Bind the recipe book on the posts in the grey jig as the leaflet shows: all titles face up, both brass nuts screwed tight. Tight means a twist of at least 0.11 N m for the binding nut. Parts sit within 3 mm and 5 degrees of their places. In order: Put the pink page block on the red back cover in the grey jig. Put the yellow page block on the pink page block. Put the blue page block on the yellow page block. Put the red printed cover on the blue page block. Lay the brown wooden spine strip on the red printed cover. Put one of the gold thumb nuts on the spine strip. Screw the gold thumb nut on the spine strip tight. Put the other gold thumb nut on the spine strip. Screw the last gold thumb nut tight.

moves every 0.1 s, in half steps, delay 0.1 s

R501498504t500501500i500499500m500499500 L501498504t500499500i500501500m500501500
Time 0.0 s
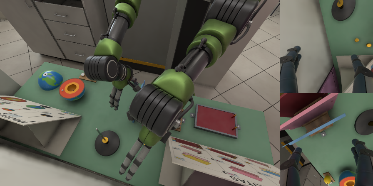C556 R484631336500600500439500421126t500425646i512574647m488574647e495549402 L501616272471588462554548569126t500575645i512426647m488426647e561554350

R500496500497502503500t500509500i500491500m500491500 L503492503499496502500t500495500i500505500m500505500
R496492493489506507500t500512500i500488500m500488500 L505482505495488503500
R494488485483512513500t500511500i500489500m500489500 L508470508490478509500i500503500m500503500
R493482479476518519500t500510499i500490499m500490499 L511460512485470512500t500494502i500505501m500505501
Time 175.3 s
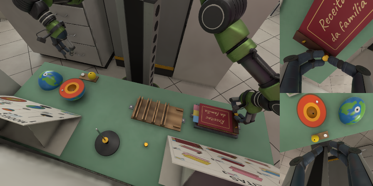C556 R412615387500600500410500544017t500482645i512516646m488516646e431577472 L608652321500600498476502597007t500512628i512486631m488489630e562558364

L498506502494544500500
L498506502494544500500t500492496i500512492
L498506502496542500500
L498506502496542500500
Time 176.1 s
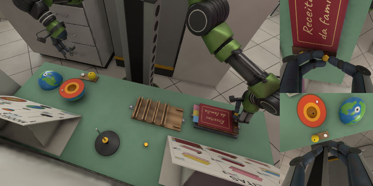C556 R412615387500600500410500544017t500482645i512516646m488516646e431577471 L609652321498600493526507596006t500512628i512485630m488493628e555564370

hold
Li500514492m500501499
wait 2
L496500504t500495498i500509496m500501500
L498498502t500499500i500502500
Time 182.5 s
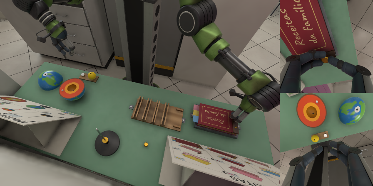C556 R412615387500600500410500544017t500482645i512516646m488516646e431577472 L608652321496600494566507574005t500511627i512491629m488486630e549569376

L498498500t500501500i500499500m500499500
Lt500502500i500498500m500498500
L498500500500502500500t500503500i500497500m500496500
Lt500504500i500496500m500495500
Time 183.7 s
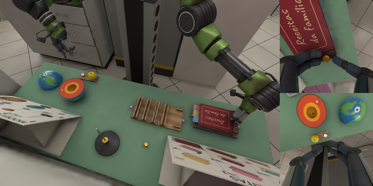C556 R412615387500600500410500544017t500482645i512516646m488516646e431577472 L608652321496600495567506574025t500523630i512481631m488480631e549569376

L498498504500464500500
L498498504500460502500t500500501
L498500504500460502500t500499501
L498500504500458500500t500499500
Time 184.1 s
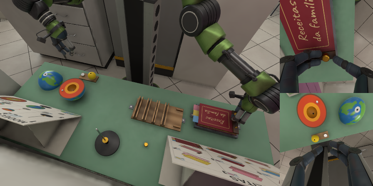C556 R412615387500600500410500544017t500482645i512516646m488516646e431577471 L608651321497600494552506585025t500523631i512481631m488480631e550567374

L498500504500460500500t500499500
L498498504500460500500t500499500
L498498504500460500500t500499500
L500498502500458500500t500499500
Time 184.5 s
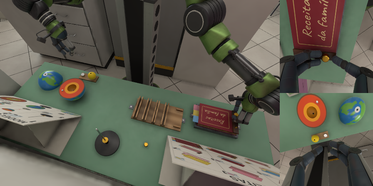C556 R412615387500600500410500544017t500482645i512516646m488516646e431577471 L608651321499600494526506596023t500521630i512481631m488480631e553565371

L500498502498458500500
L498498502500462500500
L498498502500474500500
hold
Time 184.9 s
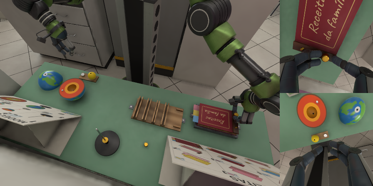C556 R412615387500600500410500544017t500482645i512516646m488516646e431577472 L608652321500600494502506600022t500521630i512481631m488481631e556564369

hold
Lt500499499
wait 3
L498502502
L496504502t500496500i500504500m500505500
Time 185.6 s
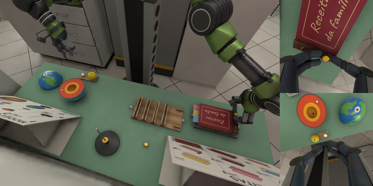C556 R412615387500600500410500544017t500482645i512516646m488516646e431577472 L608652321501600494499506600021t500520629i512481631m488481631e557563369

L496504502t500495500i500505500
Li500505500m500505500
Lt500496501i500505500m500505500
Lt500496501i500505500m500500499
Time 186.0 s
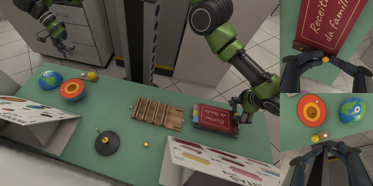C556 R412615387500600500410500544017t500482645i512516646m488516646e431577472 L607652321501600494499506600012t500515629i512486631m488485631e557563368

Lt500501501i500505500
Li500505500
Lt500497499i500502499m500504499
Lt500490494i500506495m500509496
Lt500484490i500510493m500514494
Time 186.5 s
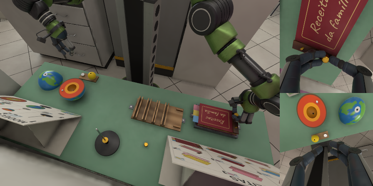C556 R412615387500600500410500544017t500482645i512516646m488516646e431577472 L607652321501600494499506600009t500514629i512490631m488484630e557563368

Lt500484488i500511492m500514492
L498502502498502500500t500485489i500509495m500515492
L498502502500506500500t500485490i500506498m500516492
L500504502500518500500i500503500
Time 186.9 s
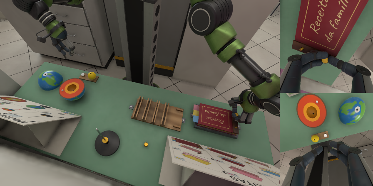C556 R412615387500600500410500544017t500482645i512516646m488516646e431577472 L607652321501600493499507600004t500511627i512496626m488485630e556563369

L500504502500530502500i500500502m500517491
L500504502500540502500
L500504502502542500500
L500504502502544500500
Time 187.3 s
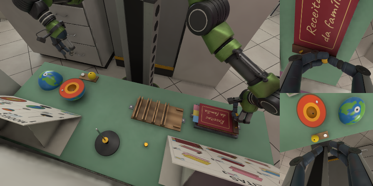C556 R412615387500600500410500544017t500482645i512516646m488516646e431577472 L607652321499600493514507599003t500511627i512497626m488485631e555564370

L498504500502544500500
L498504500502544500500i500501502m500517489
L498506500500542500500
L498506500500532502500
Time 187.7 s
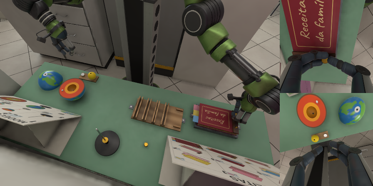C556 R412615387500600500410500544017t500482645i512516646m488516646e431577472 L607652321498600493535507593003t500511627i512496626m488485631e552566372

L498506500502522502500
hold
L496506500502506500500
hold
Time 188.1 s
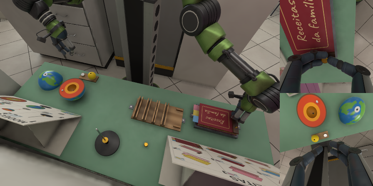C556 R412615387500600500410500544017t500482645i512516646m488516646e431577471 L608652321497600494551507586003t500510626i512495627m488485631e551567374

hold
L498502502t500490494i500502501m500513492
L500498502t500496498i500501500m500505497
Lt500501500i500499500m500499500
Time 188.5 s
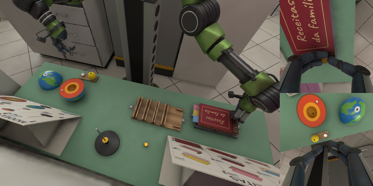C556 R412615387500600500410500544017t500482645i512516646m488516646e431577472 L608652321497600494551507586003t500510626i512495628m488485631e550568374

Lt500502500i500498500m500498500
Lt500503500i500496500m500497500
Lt500504500i500495500m500496500
Lt500509502i500486502m500493500
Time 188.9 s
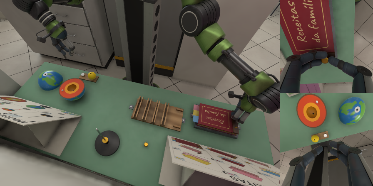C556 R412615387500600500410500544017t500482645i512516646m488516646e431577472 L608652321497600494552507585008t500513627i512493627m488482631e550568374

Lt500510502i500484503m500495500
Lt500506502i500484503m500499500
L498498504t500504502i500494502
L498490504i500500501
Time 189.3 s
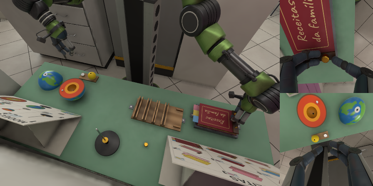C556 R412615387500600500410500544017t500482645i512516646m488516646e431577472 L608652321497600494552506585026t500521628i512477630m488478631e551567374

L498474504498500500500t500503502
L500442502492500492500
L500414504485500487500t500500501
L498402504481500483500t500499500i500501500
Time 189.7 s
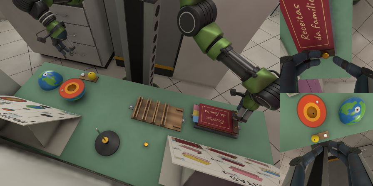C556 R412615387500600500410500544017t500482645i512516646m488516646e431577472 L608646321499600492552507585027t500523630i512478631m488479631e549569376

L498408504481500483500
L498430502485500487500
L498452502490500490500
L500474500494500494500
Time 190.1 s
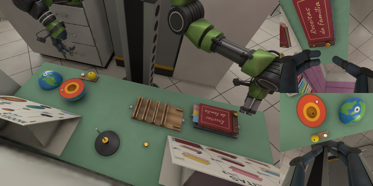C556 R412615387500600500410500544017t500482645i512516646m488516646e431577472 L608631321509598482553511584026t500522630i512479631m488479631e542573384

L500488502
hold
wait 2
R500504504 L498502502
R500518502e500518500 L498516502e500518500
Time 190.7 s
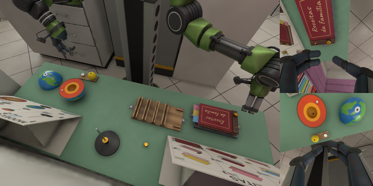C556 R412615387500600500410500544017t500482645i512516646m488516646e431577472 L608629321510597480553512584026t500522630i512479631m488479631e541574386

R500536502e500536500 L500534502e500536500
R498550502e500550500 L500548502e500550500
R498552502e500552500 L500550502e500552500
R498546502e500552500 L498544502e500552500
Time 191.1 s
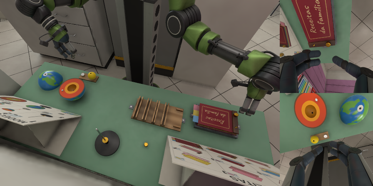C556 R412621387500600500410500544017t500482645i512516646m488516646e431582472 L608635321510597480553512584026t500522630i512479631m488479631e541579386

R500530504e500536500 L498530504e500536500
R500512504 L498512504
hold
hold
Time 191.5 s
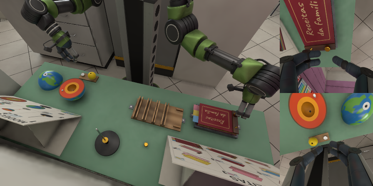C556 R412627387500600500410500544017t500482645i512516646m488516646e431589472 L608641321510597480553512584026t500522630i512479631m488479631e541586386

hold
hold
R498500502 L500496502
L500486502498500498500
L498474504494496494500
